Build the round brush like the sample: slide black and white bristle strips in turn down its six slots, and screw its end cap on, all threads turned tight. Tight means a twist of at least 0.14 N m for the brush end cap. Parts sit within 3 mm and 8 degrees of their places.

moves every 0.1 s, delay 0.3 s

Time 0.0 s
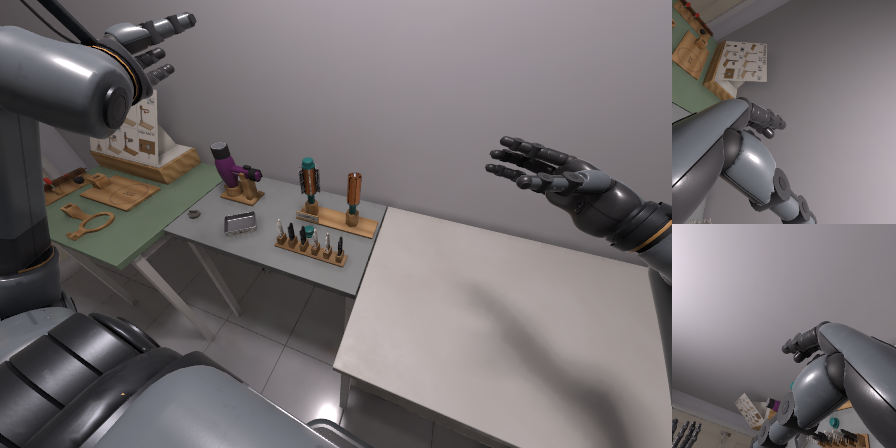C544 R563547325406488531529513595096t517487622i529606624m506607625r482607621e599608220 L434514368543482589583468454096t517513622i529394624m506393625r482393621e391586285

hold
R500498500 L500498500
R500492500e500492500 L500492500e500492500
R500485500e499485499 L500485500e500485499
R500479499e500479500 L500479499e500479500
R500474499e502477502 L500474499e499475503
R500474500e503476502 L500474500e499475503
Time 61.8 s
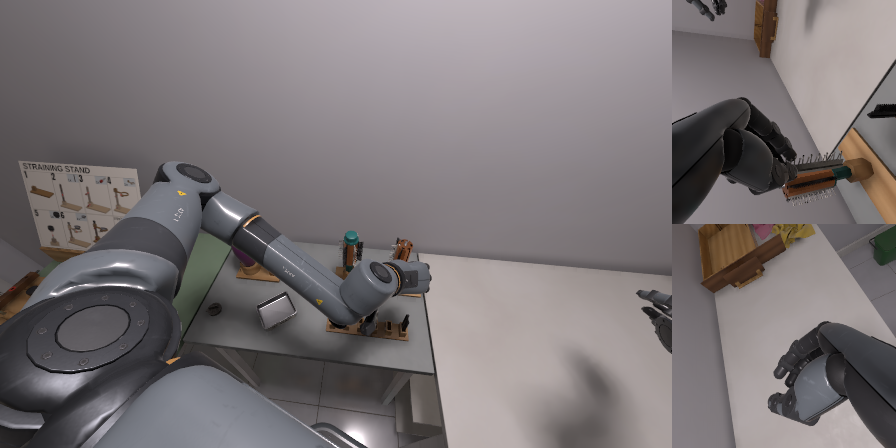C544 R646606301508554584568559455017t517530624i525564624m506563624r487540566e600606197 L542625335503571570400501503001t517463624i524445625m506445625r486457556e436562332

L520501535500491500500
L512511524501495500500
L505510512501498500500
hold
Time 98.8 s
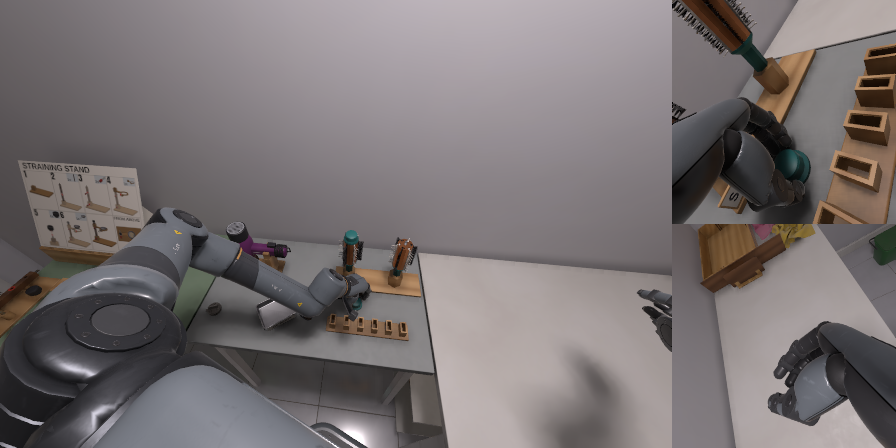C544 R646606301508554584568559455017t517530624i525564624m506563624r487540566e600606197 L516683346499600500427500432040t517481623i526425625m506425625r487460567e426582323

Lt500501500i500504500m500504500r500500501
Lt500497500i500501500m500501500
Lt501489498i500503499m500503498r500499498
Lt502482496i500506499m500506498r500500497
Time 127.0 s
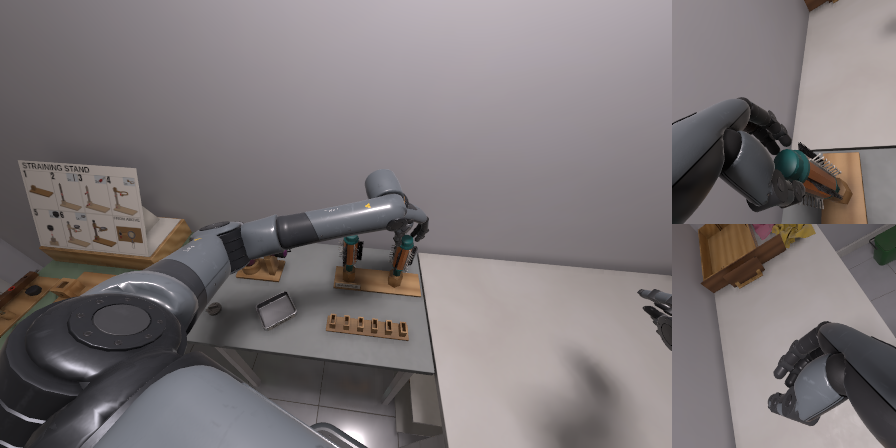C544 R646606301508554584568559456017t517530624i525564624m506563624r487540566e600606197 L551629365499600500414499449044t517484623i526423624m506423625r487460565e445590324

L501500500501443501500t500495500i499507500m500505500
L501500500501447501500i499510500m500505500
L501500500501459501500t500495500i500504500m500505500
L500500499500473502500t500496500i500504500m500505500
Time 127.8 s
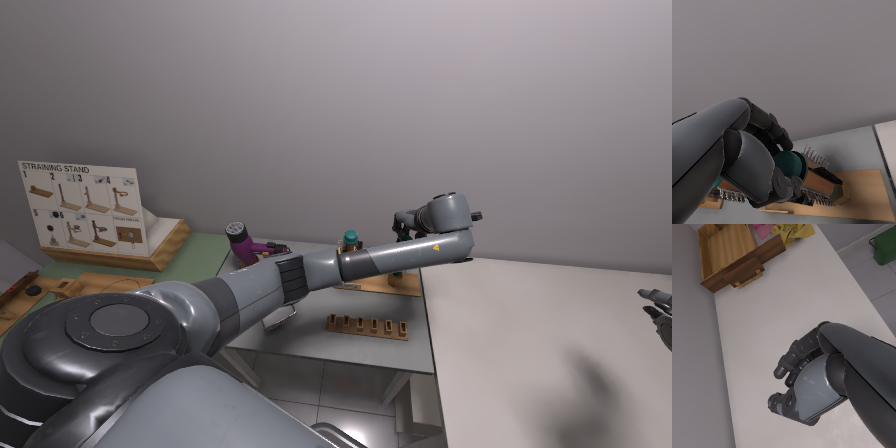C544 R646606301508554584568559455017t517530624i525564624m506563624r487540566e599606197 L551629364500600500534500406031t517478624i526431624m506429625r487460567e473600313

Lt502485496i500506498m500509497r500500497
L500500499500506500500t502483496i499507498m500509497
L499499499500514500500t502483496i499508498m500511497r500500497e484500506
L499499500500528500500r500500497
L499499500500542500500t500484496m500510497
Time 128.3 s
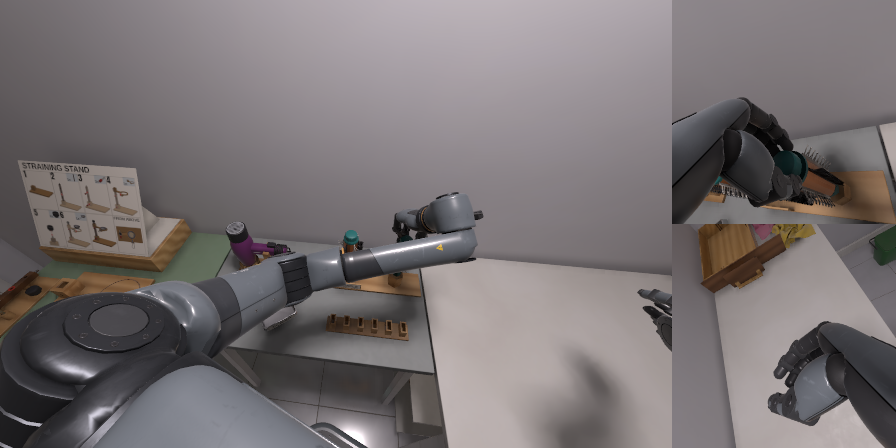C544 R646606301508554584568559455017t517530624i525564624m506563624r487540566e600606197 L551629364500600500536500407028t517476623i525432624m506430625r487460565e475600313

L498499500500552500500r500500497
L498499499499557499500t500485496m500509497e450491512
L498499499499559499500t500486497i500506499m500508497r500499497
L499500500500559499500t500487497
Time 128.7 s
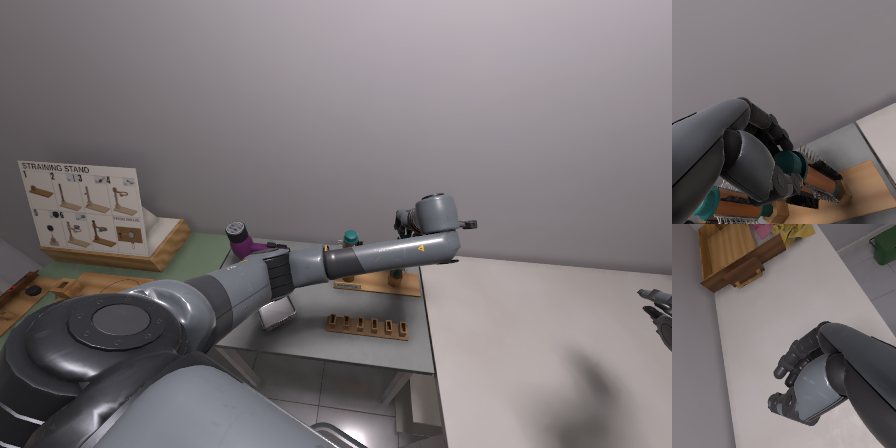C544 R646606301508554584568559456017t517530624i525564624m506563624r487540566e599606197 L551629364499600501498501400027t518475623i525433624m506431625r487460561e464600316

L499499501500557499500r500499498
L499499502499554499500t500488497r500499498
L500499502499552499500t499488497m500507498
L500499502499552499500i500505499r500499499
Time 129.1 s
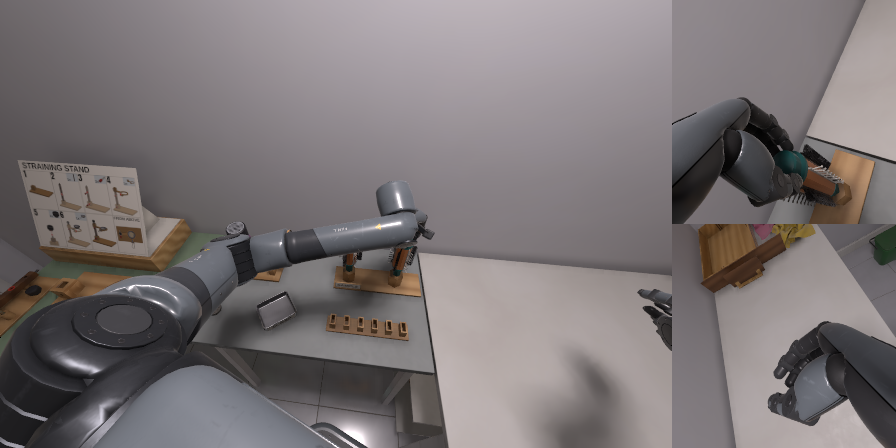C544 R646606301508554584568559456017t517530624i525564624m506563624r487540566e600606197 L551629364499600501423500436027t517475623i525433624m506431625r487459558e447594321

L500499502499552500500
L501499502500552500500
L502499502499547499500t500492498i500503499m500505498
L502498501499535499500t500498500i500501500m500501500
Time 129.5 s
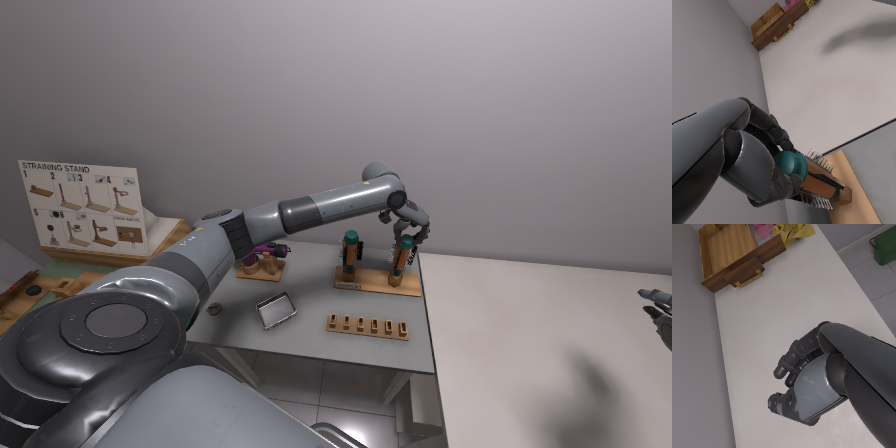C544 R646606301508554584568559455017t517530624i525564624m506563624r487540566e600606197 L551629365499600501402499518027t517476623i525433624m506431625r486458556e452582329

L502498500500519500500t500501500i500499500m500499500
L502499500500502500500t499501500i500499500m500498500
L501499500500485500500t499501500i500498500m500497500
L499500500500467500500t499501500i500498500m500497500
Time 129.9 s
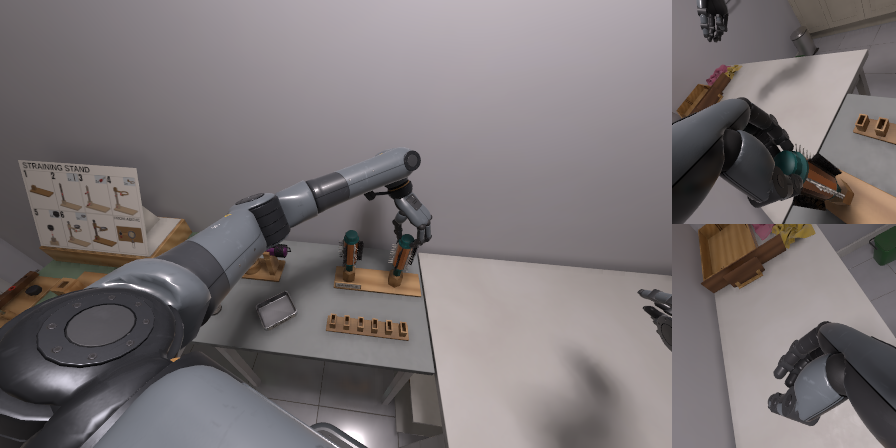C544 R646606301508554584568559455017t517530624i525564624m506563624r487540566e600606197 L551629365500600500428500570029t518477624i525432624m506431625r486457556e467577330

L499500500500454500500t499505500i501492500m500494500r500501503
L499500498500448500500t499505500r500502506e457520491
L500500498500447500500r500503507e467524486
L501500498500446499500r500501506
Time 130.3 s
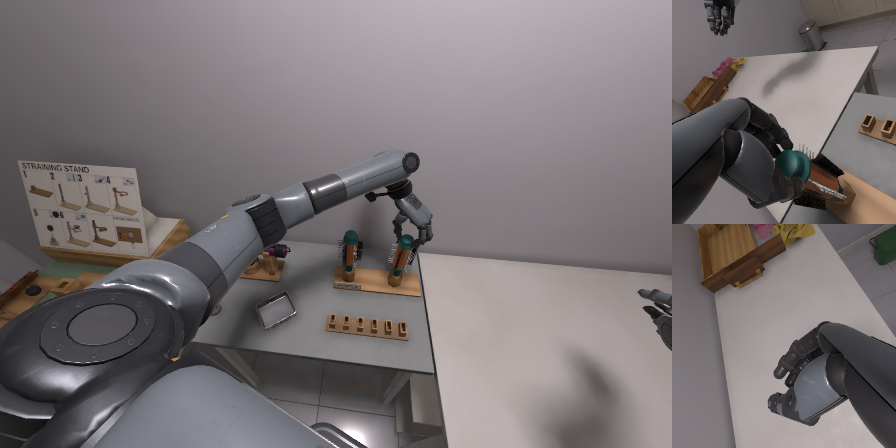C544 R646606301508554584568559455017t517530624i525564624m506563624r487540566e599606197 L551629365500600501415499552034t517479624i526430625m506428625r486457556e460580329

L501500499500446499500r500500504
L501500499501444500500r500500503e507527483
L501501499501442500500r500500502
L502500499501440500500
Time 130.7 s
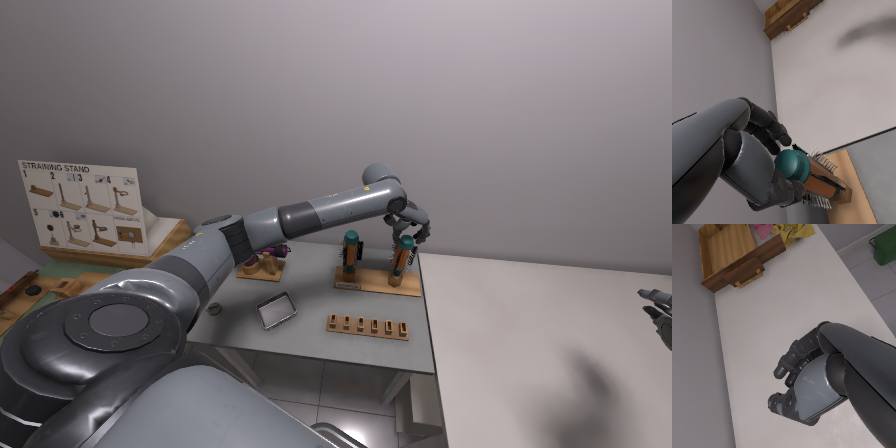C544 R646606301508554584568559456017t517530624i525564624m506563624r487540566e600606197 L551629365499600500403499477044t517484624i526423624m506423625r487460563e446589325

L502500500501440500500t500498500i500501500m500502500
L502500500501443501500t500494500i499507500m500505500e549506490
L501501500500447501500i499510500m500505500
L500500500500459501500t500495500i500505500m500505500
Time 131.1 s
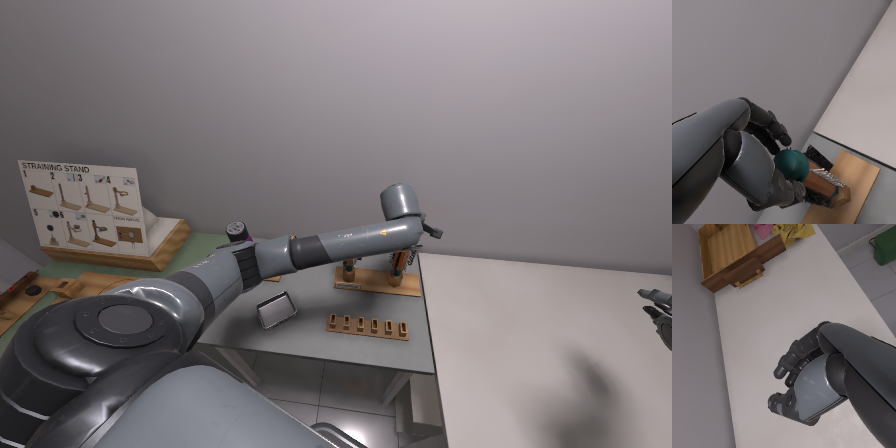C544 R646606301508554584568558455017t517530624i525564624m506563624r487540566e600606197 L551629364501600499462500408045t516484624i526423624m506423625r487460566e458601317

L499500499501473502500t500495500i500504500m500505500
L499500500501486502500t500496500m500505500
L499500499500495501500t500498499i500501500m500501499
Lt501492498i500503499m500504498r500500499
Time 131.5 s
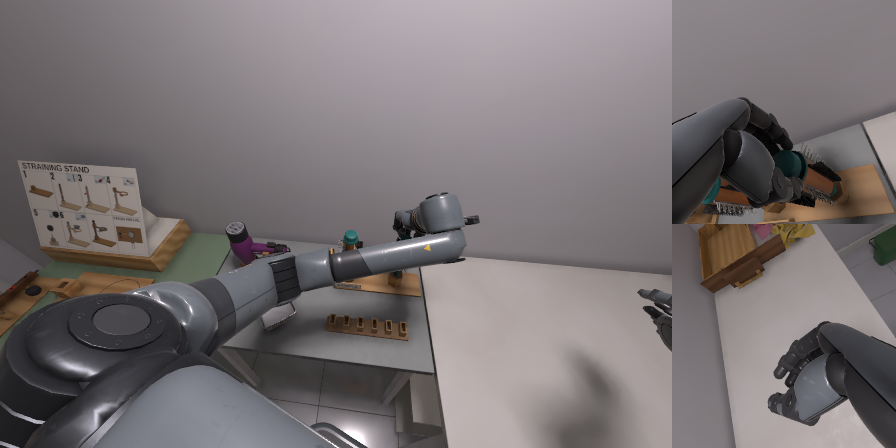C544 R646606301508554584568559455017t517530624i525564624m506563624r487540566e599606197 L551629364501600500524499403033t517479624i526431625m506428625r487460566e471601313

Lt502485496i500506498m500507497r500500497
Lt502481495i499509498m500510497
L500499500500504500500t502479494i499510497m500511496r500500497
L500499500500509500500t502485496i499508498m500509497r500500497
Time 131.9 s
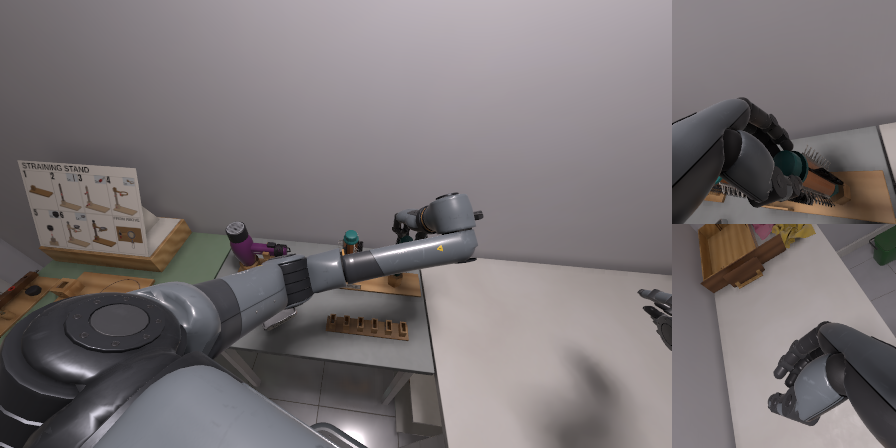C544 R646606301508554584568559455017t517530624i525564624m506563624r487540566e600606197 L551629364500600500536500407030t516477623i525431625m506429625r487460566e476600312

L499499500500517500500t501487497i500507499m500508498r500500497
L499499499500524500500r500500497e475501508
L499499499500527500500t500485496i499507498r500500497
L499499499499528500500t500483496i499509498m500509497
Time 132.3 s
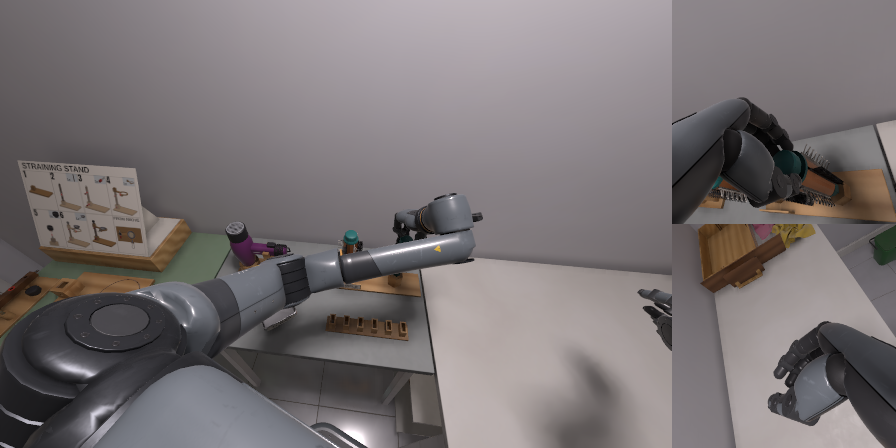C544 R646606301508554584568559455017t517530624i525564624m506563624r487540566e600606197 L552629364500600501527501404027t517475623i525432624m506430624r487460562e472601313

L499499499499526499500t500481495i499510497m500510496r500499498
L499499500500523499500t499480494i499511497m500511496r500499498
L499499500500522500500
L499499499500521500500t497481494r500499499
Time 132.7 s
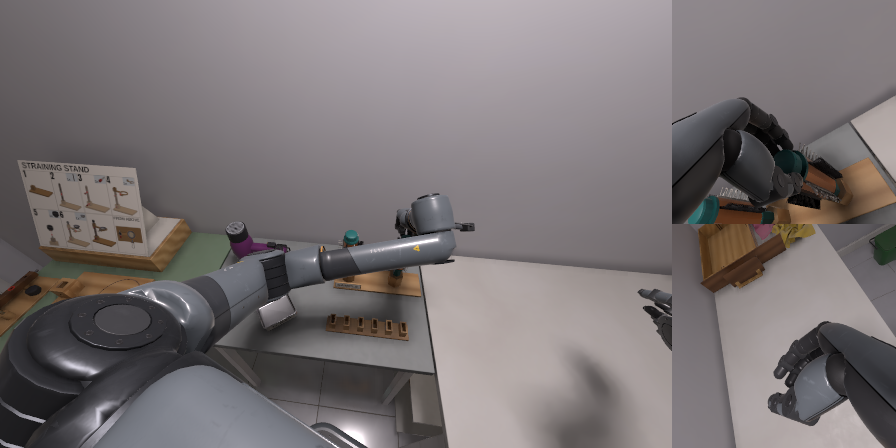C544 R646606301508554584568559456017t517530624i525564624m506563624r487540566e600606197 L551629364499600501493500400027t519475623i525432624m506430625r487460559e464601316

L499499500500517499500
L500500500500495500500
hold
hold
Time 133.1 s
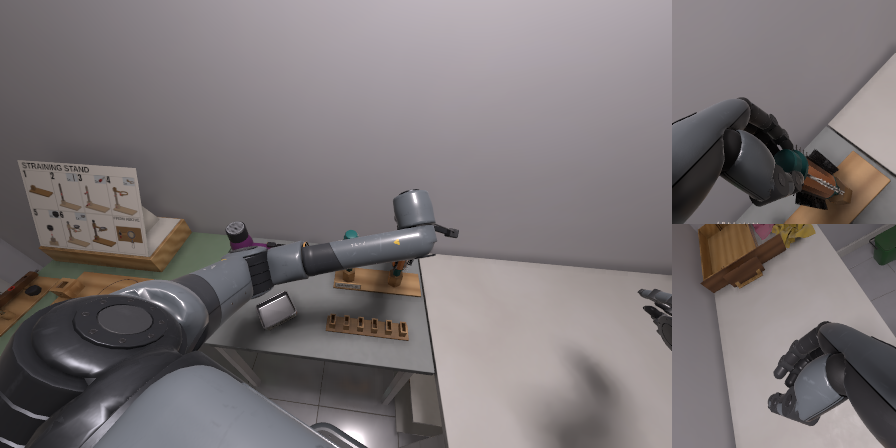C544 R646606301508554584568559456017t517530624i525564624m506563624r487540566e600606197 L551629364500600501459501409026t520474623i525432624m506431624r487458557e454600317

hold
hold
L499499500500505500500
L499499500500511500500t497481494r500499500
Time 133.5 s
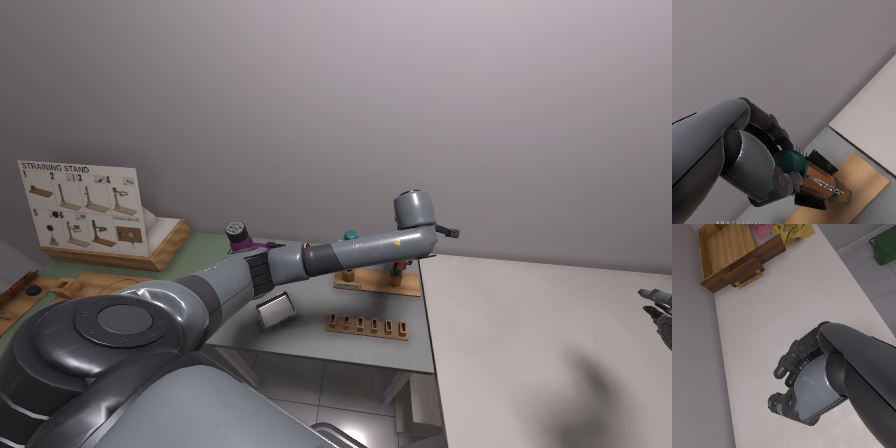C544 R646606301508554584568559455017t517530624i525564624m506563624r487540566e599606197 L551629364499600501466501406026t518474623i525433624m506430624r487458557e456601317

L499499500500519500500
L499499500500524500500
L498499501500521500500
L499500501500492500500
